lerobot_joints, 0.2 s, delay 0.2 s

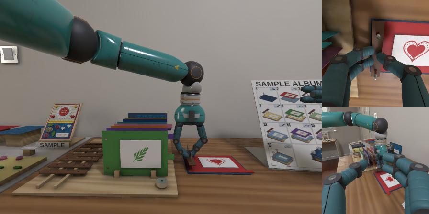R joints 87 25 -8 36 117 -95 7, 629 -16 214, -22 98 0, 98 22 0, 26, tips 0 -22 146, 12 21 146, -12 20 146. L joints 104 62 -83 78 -87 78 -17, 604 256 39, 3 2 -100, 55 -83 -1, 3, tips 0 11 144, 12 -10 145, -12 -10 145. Torso joints 400. Base. Head 36 4. Camera 173 53 213, 81 58 -8, 58 -81 0
{"right_j1.pos": 86.9, "right_j2.pos": 24.8, "right_j3.pos": -7.8, "right_j4.pos": 35.7, "right_j5.pos": 117.1, "right_j6.pos": -94.9, "right_j7.pos": 6.8, "right_grip.pos": 20, "right_thumb_x.pos": 0.0, "right_thumb_y.pos": -21.9, "right_thumb_z.pos": 145.6, "right_index_x.pos": 11.5, "right_index_y.pos": 21.0, "right_index_z.pos": 146.3, "right_middle_x.pos": -11.5, "right_middle_y.pos": 20.5, "right_middle_z.pos": 146.4, "left_j1.pos": 103.8, "left_j2.pos": 61.5, "left_j3.pos": -83.4, "left_j4.pos": 78.1, "left_j5.pos": -86.6, "left_j6.pos": 78.1, "left_j7.pos": -16.9, "left_grip.pos": 3, "left_thumb_x.pos": 0.0, "left_thumb_y.pos": 10.8, "left_thumb_z.pos": 144.1, "left_index_x.pos": 11.5, "left_index_y.pos": -9.8, "left_index_z.pos": 145.3, "left_middle_x.pos": -11.5, "left_middle_y.pos": -9.6, "left_middle_z.pos": 145.5, "t1.pos": 400.1, "forward.pos": 0.0, "left.pos": 0.0, "turn_left.pos": 0.0, "pan.pos": 35.5, "tilt.pos": 4.4}

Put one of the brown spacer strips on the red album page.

{"right_j1.pos": 86.9, "right_j2.pos": 24.8, "right_j3.pos": -7.8, "right_j4.pos": 35.7, "right_j5.pos": 117.1, "right_j6.pos": -94.9, "right_j7.pos": 6.8, "right_grip.pos": 20, "right_thumb_x.pos": 0.0, "right_thumb_y.pos": -21.5, "right_thumb_z.pos": 145.5, "right_index_x.pos": 11.5, "right_index_y.pos": 21.2, "right_index_z.pos": 146.2, "right_middle_x.pos": -11.5, "right_middle_y.pos": 20.6, "right_middle_z.pos": 146.3, "left_j1.pos": 102.4, "left_j2.pos": 60.8, "left_j3.pos": -83.7, "left_j4.pos": 77.5, "left_j5.pos": -87.4, "left_j6.pos": 76.4, "left_j7.pos": -16.9, "left_grip.pos": 0, "left_thumb_x.pos": 0.0, "left_thumb_y.pos": -4.3, "left_thumb_z.pos": 136.7, "left_index_x.pos": 11.5, "left_index_y.pos": 1.9, "left_index_z.pos": 140.2, "left_middle_x.pos": -11.5, "left_middle_y.pos": 1.6, "left_middle_z.pos": 140.3, "t1.pos": 400.1, "forward.pos": 0.0, "left.pos": -0.2, "turn_left.pos": 0.0, "pan.pos": 35.5, "tilt.pos": 4.4}
